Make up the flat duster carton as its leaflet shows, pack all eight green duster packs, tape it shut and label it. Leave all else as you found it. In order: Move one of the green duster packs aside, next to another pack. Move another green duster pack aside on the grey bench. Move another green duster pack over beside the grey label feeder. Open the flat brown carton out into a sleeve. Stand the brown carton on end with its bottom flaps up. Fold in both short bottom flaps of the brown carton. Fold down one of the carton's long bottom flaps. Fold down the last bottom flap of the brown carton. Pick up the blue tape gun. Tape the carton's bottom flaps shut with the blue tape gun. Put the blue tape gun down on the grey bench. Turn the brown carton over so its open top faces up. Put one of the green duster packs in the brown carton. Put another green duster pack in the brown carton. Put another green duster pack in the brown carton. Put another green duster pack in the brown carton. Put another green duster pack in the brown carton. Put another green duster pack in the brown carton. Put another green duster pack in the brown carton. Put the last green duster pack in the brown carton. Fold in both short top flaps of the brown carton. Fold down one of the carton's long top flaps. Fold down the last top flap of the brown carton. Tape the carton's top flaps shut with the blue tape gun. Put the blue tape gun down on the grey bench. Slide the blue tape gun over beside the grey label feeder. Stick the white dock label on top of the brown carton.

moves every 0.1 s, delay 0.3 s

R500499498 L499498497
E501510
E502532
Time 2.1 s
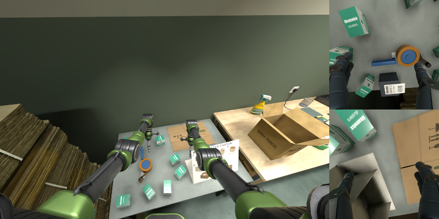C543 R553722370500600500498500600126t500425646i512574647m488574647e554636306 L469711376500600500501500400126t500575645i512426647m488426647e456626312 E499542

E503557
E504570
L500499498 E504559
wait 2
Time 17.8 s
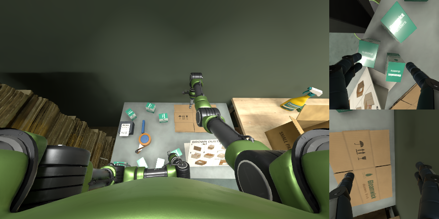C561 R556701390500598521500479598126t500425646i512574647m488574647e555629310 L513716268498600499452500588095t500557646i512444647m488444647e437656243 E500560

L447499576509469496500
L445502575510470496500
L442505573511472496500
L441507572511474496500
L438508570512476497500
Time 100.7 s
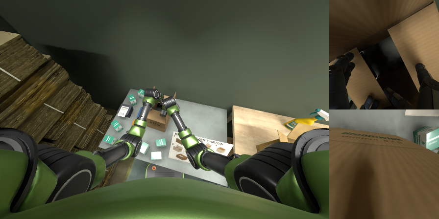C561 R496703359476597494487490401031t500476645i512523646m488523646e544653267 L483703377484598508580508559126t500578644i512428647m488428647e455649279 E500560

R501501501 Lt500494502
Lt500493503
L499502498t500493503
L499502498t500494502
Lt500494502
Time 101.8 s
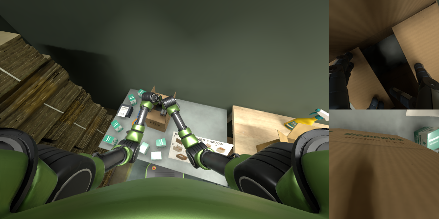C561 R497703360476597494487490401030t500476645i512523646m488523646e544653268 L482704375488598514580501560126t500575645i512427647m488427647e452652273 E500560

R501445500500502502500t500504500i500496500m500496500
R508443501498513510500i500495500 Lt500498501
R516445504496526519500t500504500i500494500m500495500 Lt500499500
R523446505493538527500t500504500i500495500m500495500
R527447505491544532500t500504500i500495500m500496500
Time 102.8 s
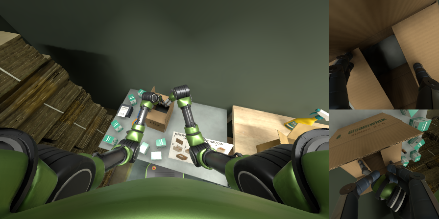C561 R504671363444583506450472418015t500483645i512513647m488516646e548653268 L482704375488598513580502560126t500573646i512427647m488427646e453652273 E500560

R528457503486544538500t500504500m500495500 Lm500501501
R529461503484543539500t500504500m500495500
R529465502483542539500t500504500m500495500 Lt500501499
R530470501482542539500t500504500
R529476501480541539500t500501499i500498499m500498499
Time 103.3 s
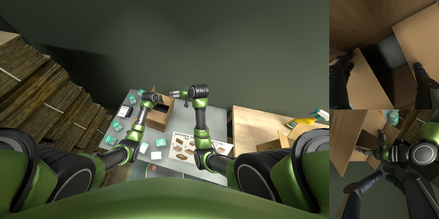C561 R514651365423552537437432464001t500489645i512505647m488509647e553654264 L482704375488598513580502560126t500574646i512427647m488427646e453652273 E500560

R528483500479540539500t500508496i500492497m500493497 Lt500501499
R526490500477539540500t500516491i500486493m500487493
R524498500476538540500t500521488i500483490m500483491 Lt500501500
R522503499475537540500t500514493i500488494m500489495
R518510498473536540500t500507497i500494497m500494498 Lt500501500m500501500
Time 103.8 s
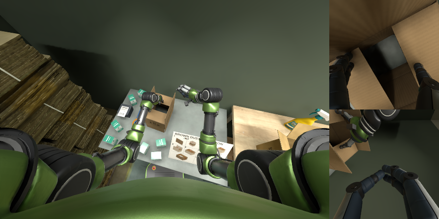C561 R526639367434526570475404512000t500493644i512503646m488504646e556656258 L482704375487598513580502560126t500574645i512427647m488427647e452652273 E500560

R514516498472535541500t500499500i500499500m500501500
R508522497470533541500t500497501i500502500m500502500
R503527497469532541500i500501500m500502500 Lt500501500
R497531496468530541500
R492534495468530541500
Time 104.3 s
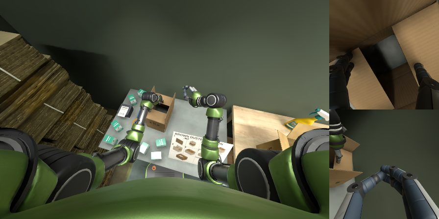C561 R534639367459524588534414539000t500496643i512501645m488502645e556656251 L482704375487598513580502560126t500575645i512427647m488427647e452652273 E500560

R486537494467529542500
R480539494467528542500m500499500
R474540494467527542500
R470540495467527542500
R465540496467527542500
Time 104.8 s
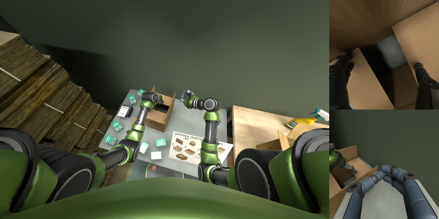C561 R534652366480547586589473536000t500494644i512503646m488504645e555657246 L482704375487598513580502560126t500575646i512427647m488427646e453652273 E500560

R463540497467527542500 Lm500501501
R464536497471524537500
R469530498477520531500
R479519498485514521500
hold
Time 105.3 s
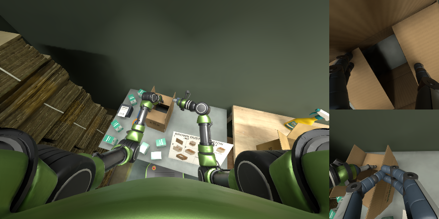C561 R524667365476568569595531502000t500494644i512503646m488503646e555657243 L482704375487598513580502560126t500575646i512427647m488427646e453652273 E500560

R495503499
Rt500501501i500499500
Lt500501499
hold
R500500499 Lm500501500
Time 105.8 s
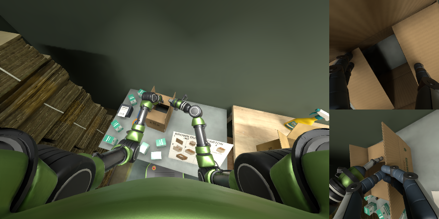C561 R514677364466575557577557471000t500494644i512503646m488503646e555657242 L482704375487598513580502560126t500575646i512427647m488427647e453652273 E500560

R500505500500498500500
R499510501500497499500m500499500
R499512501
R498512501
R495512502t500501499
R490512503t500501499 Lt500500501m500500499
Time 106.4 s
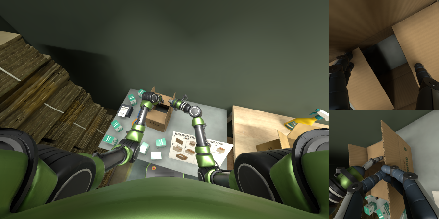C561 R514678364465575556577558472000t500495645i512503646m488502645e555657242 L482704375487598513580502560126t500575645i512427647m488427647e453652273 E500560

R485512504m500506503
R481513506t500502499
R478514506 Lm500500501
R477516507m500509505
R477516506
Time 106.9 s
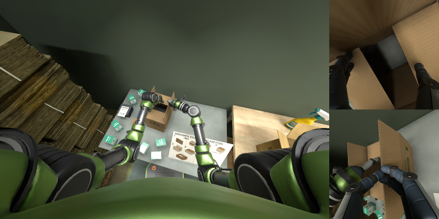C561 R512680366464574556577558473000t500492645i512502646m488495642e555657245 L482704375487598514580502560126t500576645i512427647m488427646e453652274 E500560

R479516506t500502499m500510505
R483514504 Lt500500499
R487512503m500510505
hold
Rt500501499
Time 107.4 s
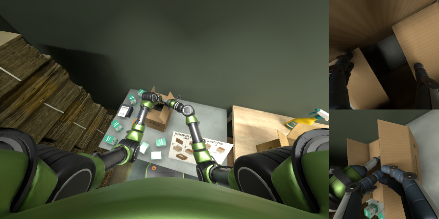C561 R503684369464574556577558473000t500491645i512502646m488495641e554657248 L482704375488598513580502560126t500575646i512427647m488427647e453652274 E500560

Rm500510504
hold
hold
Lt500499500
Rt500500499 L499500499
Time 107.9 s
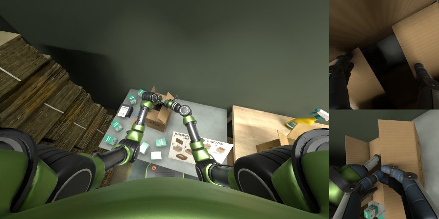C561 R500686370464575556577557473000t500491644i512502646m488496641e554656250 L482704375488598513580502560126t500575645i512427647m488427647e453652274 E500560

R499504498t500499500m500510505 L497490499
R498504499 L495477500t500500501
R497506499 L489460502
R495508500 L483445505t500494501i500504500m500504500
R491512501 L479435507t500488500i500511500m500511500
R488516502 L477432508501502501500i500510499m500511499
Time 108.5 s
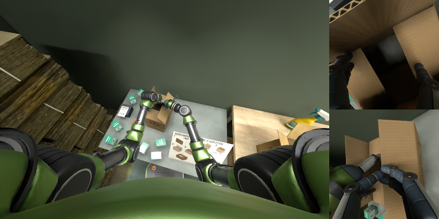C561 R500687370464575556577557473000t500490644i512502646m488496641e554656250 L481700375488598513580502560126t500575645i512427647m488427647e452652273 E500560

R487519503t500506498i500495498m500504502 L480439507508508506500t500490499i500510499m500510499
R489518502t500516493i500488495m500497499 L480449504515515512500t500489499i500509499m500511499
R494508500t500524487i500483491m500491496 L475456494519526518500t500492500i500504500m500505500
R500495498t500522488i500487492m500491496 L468463481518535522500t500495501i500504501m500505501
R505482496m500491497 L465485467513544521500t500497500i500503500m500504500
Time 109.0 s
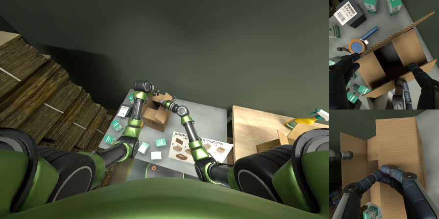C561 R497690371464575556577557473000t500488645i512501646m488499642e553656251 L474678378487598516582501558105t500563646i512441647m488439647e451650278 E500560

R508475493 L468512457509549516500t500495500i500504500m500505500
R513479484 L481539452509550506500t500488500i500508500m500509500
R517489473m500490496 L495553452511548497500t500498500i500501500m500502500
R516503465t500519490 L506552457514539491500t500502500m500499500
R510513465t500516491i500490494m500492496 L511543465514528489500i500498500
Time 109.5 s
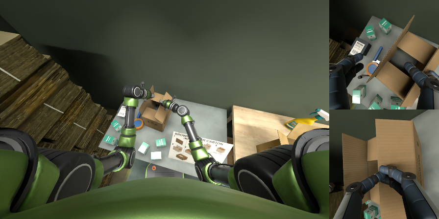C561 R497687370465575556577557473000t500495643i512498644m488498642e553656251 L461669369481586547598516510086t500552646i512448647m488449646e447654266 E500560

R502516475t500510495i500495497m500497499 L510527476511517491500
R495517488t500504498i500499499m500502501
R490517498t500498501i500501501m500506503 Lm500501500
R488519503i500501501m500506503
R487523503t500502499m500503502 Li500503500
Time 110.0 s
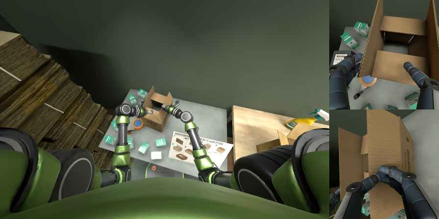C561 R502689360465575556578557473000t500495643i512499644m488498643e557657240 L464685356512578561595510469085t500551646i512449647m488449646e445657243 E500560

R488527503499500500500t500503499i500498499m500501502 Li500507500m500508501
R489531502t500504499i500497498m500501502 Li500511500m500512501
R491534502t500505499m500501503 Li500515501m500517502
R492531502i500495498 Li500519501m500521502
R494525502t500502500i500497500m500503504 Li500521502m500524503
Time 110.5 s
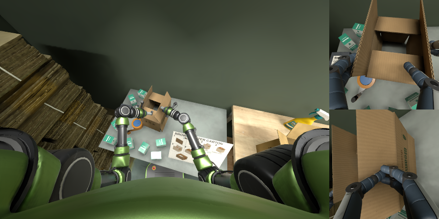C561 R499695360465574557577557473000t500494643i512501646m488498641e556657242 L463687356515576563594509467097t500552646i512438645m488437645e445657242 E500560

R494518501m500502504 Li500523501m500527502
Ri500496499m500501503 Li500523501m500529502
Li500522501m500529501
Li500523501m500531501
Li500523500m500532500
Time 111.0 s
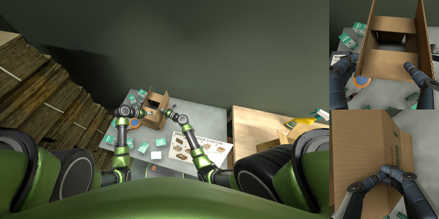C561 R498702360464575556577557473000t500496643i512502646m488501642e556657243 L463687356514577563594508468094t500552646i512443646m488439645e445657242 E500560

Li500523500m500532500
R494508501 Li500523500m500533499
R498507500 Li500523499m500534498
R502506498 Li500523499m500534498
R505505497 Lm500534498
R508503496 Lm500533498
R513501495
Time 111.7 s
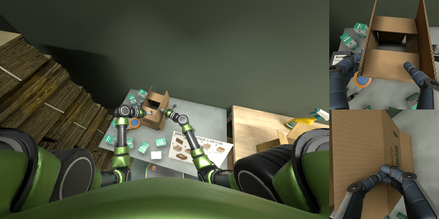C561 R499702361465575556577557473000t500496643i512502646m488501643e556657243 L462686356514576563594509468088t500552646i512448647m488444646e445657242 E500560

R517499493 Li500514499
R520496493 Li500510500m500524498
R521493492 Li500504500m500519498
R521486492 Li500498501m500513499
R520479491i500498499 Li500487501m500505500
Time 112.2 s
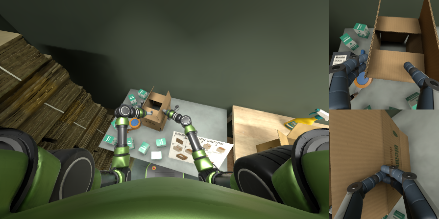C561 R503702359465575556577557473000t500496643i512502646m488501643e557657240 L463686356514576563594510468076t500552646i512460646m488456646e446657242 E500560

R519470491t500503498i500498498m500499500 Li500485500m500499500
R517465492t500505498i500497498m500499500 Li500488500m500495501
R512472495m500498500 Lm500482502
R507483497t500506498i500496498 Li500497500m500481501
Rt500507497i500495498m500497500 Lm500484500
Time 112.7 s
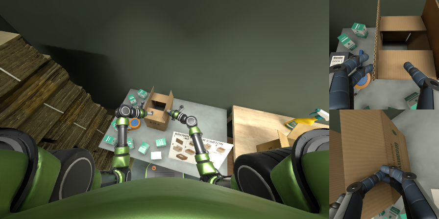C561 R511696355464575556577557473000t500494644i512501646m488500644e557656233 L464687355515577562594508467070t500552646i512457647m488472646e445657241 E500560

Rt500508496i500495497m500497499 Lm500491499
Rt500508496i500494497m500496498
Rt500503499i500498499m500501500
Rt500499500i500501500m500503501 L500498499
L500489499
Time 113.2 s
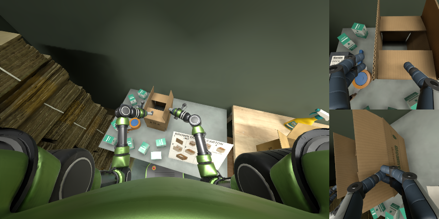C561 R514689354465575556577557472000t500495644i512501646m488500644e557656232 L464687355515577562594508467083t500552646i512450647m488452647e445657241 E500560

L500478499
Rm500502501 L500469499
L502467500499499501500t500504500i500495500m500495500
L509471507497492507500t500513500i500487500m500487500
R498498500m500503501 L518475516494483512500t500520500i500479500m500484501
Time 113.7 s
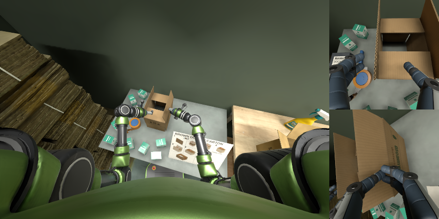C561 R514689354465575556577557472000t500494644i512502646m488501644e557656232 L464683355515577562594508467084t500552646i512450647m488450646e445657242 E500560

R489489506500498500500 L526467523492475514500t500518500i500485500m500483500
R478479514500496500500 L531454527491470511500i500489499m500488499
R471471518500495500500t500499500 L533439526490466506500m500494499
R469470518500495500500 L534432523488462499500m500498500
R477478512 L533437522484459492500
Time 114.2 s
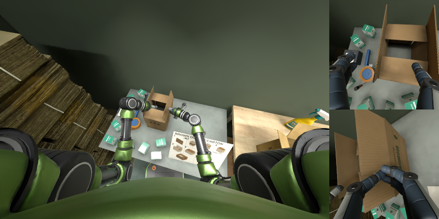C561 R513688355464575556578557473000t500494644i512502646m488502644e557656233 L469672361495581558597518483124t500572646i512431647m488431647e446656250 E500560

L532452521480458486500
R494494501 L527488524479461482500
R498497499i500497500 L522525525479467481500
Ri500499500m500500501 L514557522483475482500
L507574517486481484500
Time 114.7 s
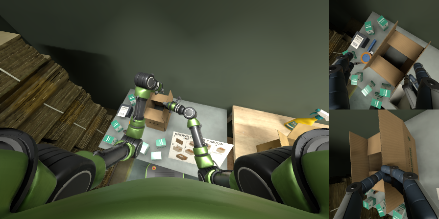C561 R503679360462575553579557477000t500493644i512502646m488503645e556657241 L481650369476592531594515530126t500574646i512428647m488427647e456649278 E500560

Rt500501500 L501583509490485486500
Rm500499500 L497585502493488488500
Ri500498500 L495577496495490490500
L494565493497492492500
L496543493
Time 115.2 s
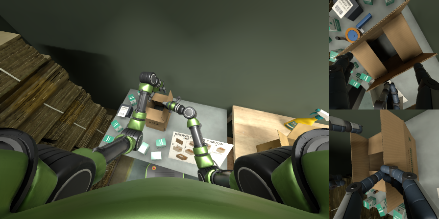C561 R503679360461575553579557477000t500493644i512502646m488504646e556657242 L486673377491600504583505556126t500574646i512428647m488427647e456646286 E500560

Ri500500499
Ri500498499m500498499 L499509497500499499500
hold
hold
Ri500500499m500499500
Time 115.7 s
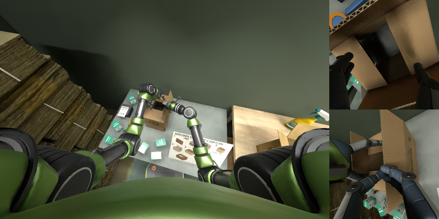C561 R503679360461575553579557477000t500493645i512501646m488503646e556657242 L485692375499600500578501563126t500574646i512428647m488427647e453649281 E500560

L499501499
L497509499
L495518499500501500500
L495523500
L496523500500502500500
L497521500
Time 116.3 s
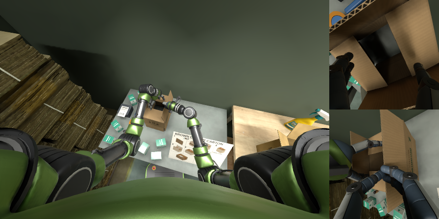C561 R503679360461575553579557477000t500493645i512502646m488503646e556657242 L485694375499600500578501563126t500574646i512428647m488427647e453649280 E500560

L498518499
hold
L499508498
Li500499500
hold
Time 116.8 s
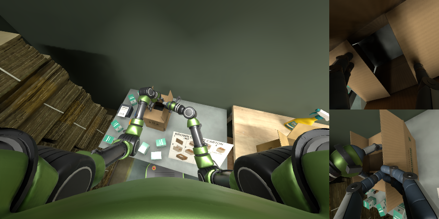C561 R503679360461575554579557477000t500493645i512502646m488503646e556657242 L483702376500600500579501561126t500574646i512427646m488427647e452649280 E500560

Lt500500499
hold
R499500499
R496505498 Li500498500
R492510498501501501500
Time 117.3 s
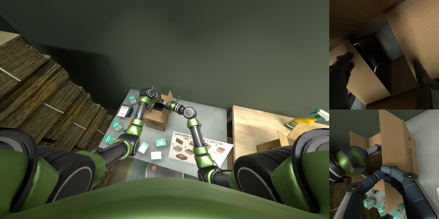C561 R503679360461575553579557477000t500493645i512502646m488503646e556657242 L483704376499600500579501561126t500574645i512428647m488427647e452649280 E500560

R493513497
R496512498 Lt500500501
R495510499500501500500i500497500 Lm500499500
R493508501t500504498i500496499m500497498
R492508501t500505498m500498499 Li500500499
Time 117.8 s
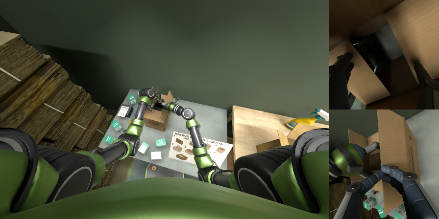C561 R501682360461575554578558477000t500493645i512502646m488503646e556657241 L483704376499600500579501561126t500574645i512427647m488427647e452649280 E500560

R492507501m500498499
R490508502
R487509503t500507498i500497499
R486509503t500508497m500498499
R488507503
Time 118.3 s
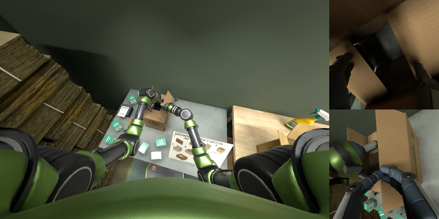C561 R499684361462574555578558476000t500491645i512500646m488502645e556657242 L483704376499600500579501561126t500575646i512427647m488427647e452649280 E500560

R492504501i500498498m500498499
Rt500506497m500497499 Lm500501500
Rt500507497i500496498m500496499
Rt500508496i500495497m500495498 Li500501501
Rm500494498 Lm500501500
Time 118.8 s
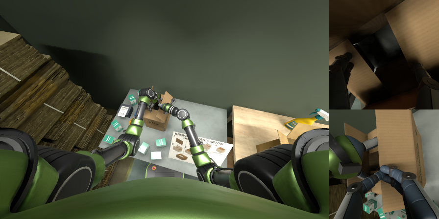C561 R495687362462575554578557476000t500494645i512501646m488502645e555657244 L483704376499600500579501561126t500574646i512426646m488426647e452649280 E500560

Rt500506498i500496498m500496499
R498501500t500501500i500501500m500500501
R498503500t500499500 Lt500501499i500502500
R498506500t500500499
R499509500t500501499
R499510500
R498509499m500502501 Li500501501
R498508499i500499500
hold
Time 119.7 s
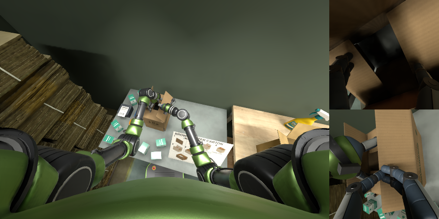C561 R495688362462575555578558476000t500493644i512502645m488500644e555657245 L482704376499600499579501562126t500574645i512427646m488427646e452649281 E500560

hold
Rt500505498i500497499m500502502 Lm500500501
Rt500514493i500490495m500495499
Rt500520489i500486492m500491496 L502498500501499500500i500499500
R497503499t500520489m500490496 L500497502502495499500
R497502499i500487493 L497496505503489498500
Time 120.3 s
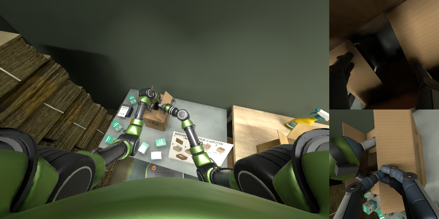C561 R495689362462574555578558476000t500492645i512502646m488498642e555657245 L482705376500600499579501562126t500574645i512428647m488427646e452649281 E500560

Rt500519489i500487493m500490496 L494496507503483498500
Rm500489495 L491497507503480498500m500501500
R499503499 L490500507502478499500t500500501i500501500m500502500
R500507499 L489501507501477500500t500499501
R499510499t500513493i500491495m500494497 L489502507499478501500
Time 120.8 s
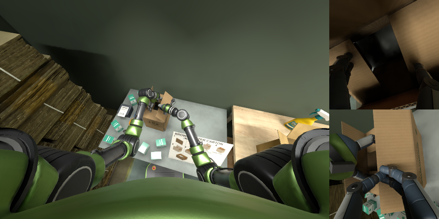C561 R494689362462575554578558476000t500496643i512499644m488498643e555657245 L482703377501600501573498568126t500575645i512426647m488426647e452649280 E500560

R499513500t500507497i500496498m500499500 L490503506498480502500m500502500
R498515500t500501499i500501500m500504502 L492503504497485502500
R498515500t500498500i500503501m500506503 Lt500498501i500499500
R498515500 L497503500
R499514500t500499500
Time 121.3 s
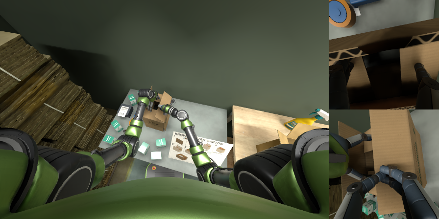C561 R494691362462575554578558476000t500495643i512500645m488498643e555657245 L478703380501600502551498586126t500575645i512427647m488427646e452650279 E500560

R499511500m500506503 Lt500498501m500500501
Li500501500
Rm500507504 Lt500498500
Rm500508504
hold
